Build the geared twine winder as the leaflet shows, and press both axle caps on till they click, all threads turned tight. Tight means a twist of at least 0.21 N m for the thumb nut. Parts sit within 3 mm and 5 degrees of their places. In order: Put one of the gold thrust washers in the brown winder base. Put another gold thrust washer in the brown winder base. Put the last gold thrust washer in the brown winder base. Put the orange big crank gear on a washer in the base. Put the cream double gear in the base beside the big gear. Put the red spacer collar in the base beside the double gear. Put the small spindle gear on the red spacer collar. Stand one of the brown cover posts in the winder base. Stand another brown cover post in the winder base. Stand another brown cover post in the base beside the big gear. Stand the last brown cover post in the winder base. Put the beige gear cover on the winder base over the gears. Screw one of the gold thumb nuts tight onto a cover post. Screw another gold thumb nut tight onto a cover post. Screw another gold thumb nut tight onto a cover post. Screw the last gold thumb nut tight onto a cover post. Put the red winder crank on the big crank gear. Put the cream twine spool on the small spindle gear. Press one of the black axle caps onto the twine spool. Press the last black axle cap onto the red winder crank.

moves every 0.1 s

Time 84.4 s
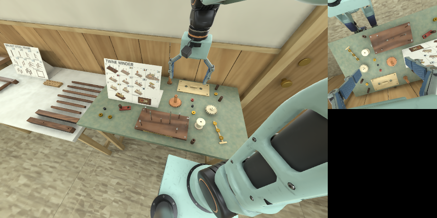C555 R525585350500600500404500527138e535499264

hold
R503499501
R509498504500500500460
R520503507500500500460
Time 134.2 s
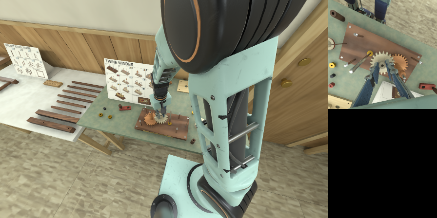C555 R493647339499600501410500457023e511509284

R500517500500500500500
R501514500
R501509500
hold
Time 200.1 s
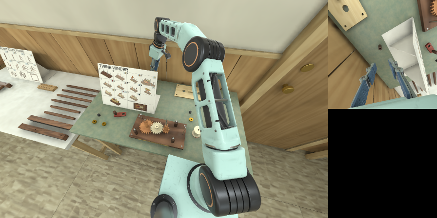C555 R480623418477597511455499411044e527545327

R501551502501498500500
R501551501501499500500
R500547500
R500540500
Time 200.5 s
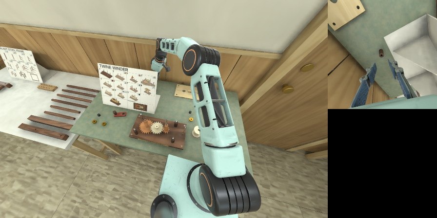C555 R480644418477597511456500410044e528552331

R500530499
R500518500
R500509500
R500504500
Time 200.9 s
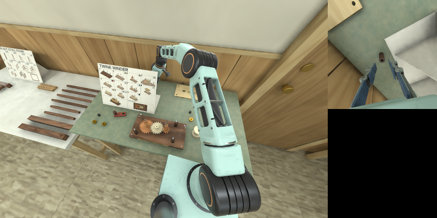C555 R481652418477597511456500410044e528555333

hold
hold
hold
R500505500
R499511499
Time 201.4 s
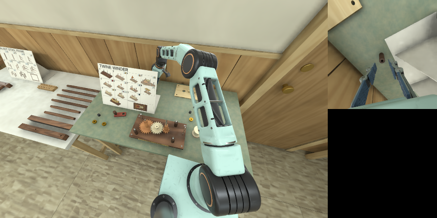C555 R481653418477597511456500410044e528556333

R499517499
R500519499
R500516500
R500511500
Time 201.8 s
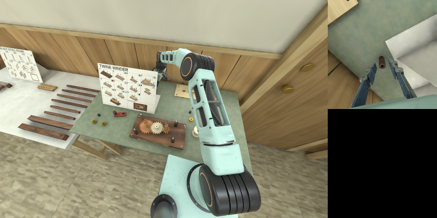C555 R480661418477597511456500410044e527559334

hold
hold
R500500500500501500460
R500500500500501500460
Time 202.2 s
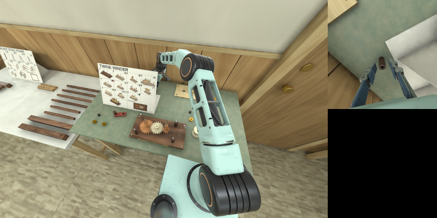C555 R480661418477597511456500410044e527560334

R500500500500500500460
hold
hold
hold
R500500500500500500463
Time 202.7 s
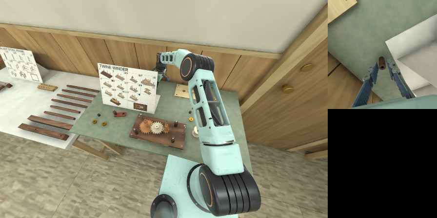C555 R480661418477597511456500410025e527560334

hold
hold
hold
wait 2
R500492500
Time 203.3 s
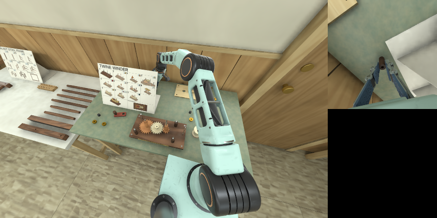C555 R480661418477597511456500410021e527560334

R502485501
R509482501
R518485500
R530490492
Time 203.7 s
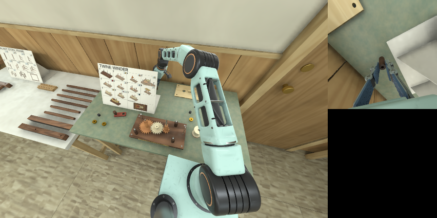C555 R484655418477597512456500410021e530555333

R538496481
R536493469499501501500
R529487460499502500500
R517482455
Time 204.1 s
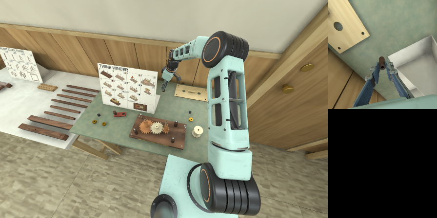C555 R499651406476596513454500411021e541539325

R507481452499502499500
R498482451499502500500
R491484450498502500500
R487484450498502500500
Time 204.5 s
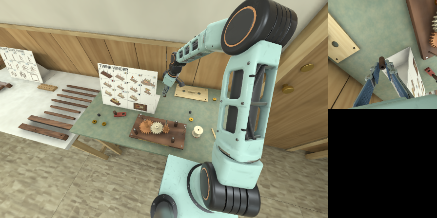C555 R499643384477596514451501413021e543522311

R485483451499502500500
R480481454499502500500
R474480459499502500500
R465483465499502500500
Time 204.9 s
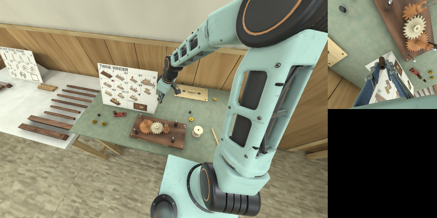C555 R491635364477596514448501414021e539510295

R457486471499502500500
R454488473499502500500
R455489473499502500500
R460491476
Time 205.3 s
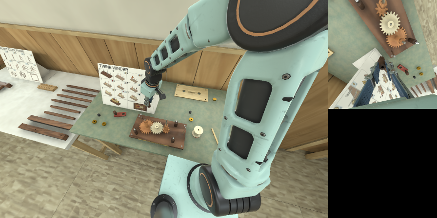C555 R472629352478597514445500416021e530507287

R467494480
R477503487
R486512492
R494515496
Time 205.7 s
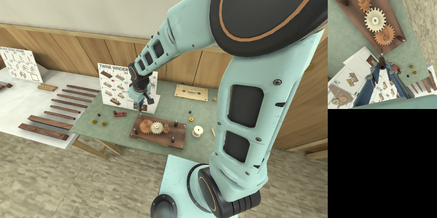C555 R461630345478597514445500416021e524507287

R498513499500501500500
R500508500
R500504500
hold
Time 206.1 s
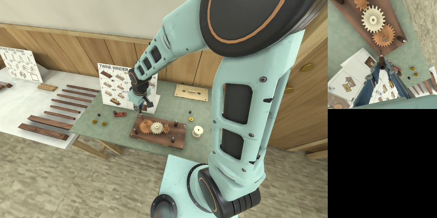C555 R461634345478597514445500417021e523508289

R500501500
hold
hold
hold
R500502500
